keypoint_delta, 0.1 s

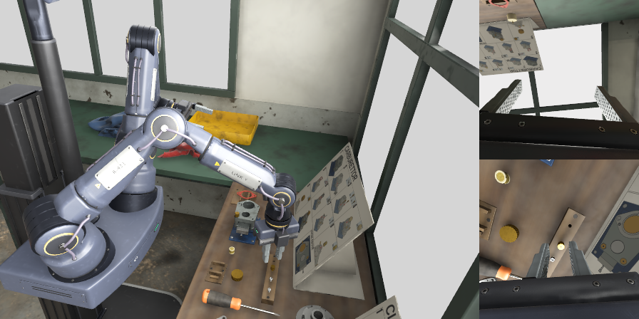R 127 688 663, -1 100 0, 94 1 33, 29. L -108 527 1213, 97 18 -18, 22 -18 96, 110. Base. Camera 757, 3 50 87, 100 -5 0

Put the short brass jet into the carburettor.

R504504494502500498500499503 L500500500499500501499500501 B500500500
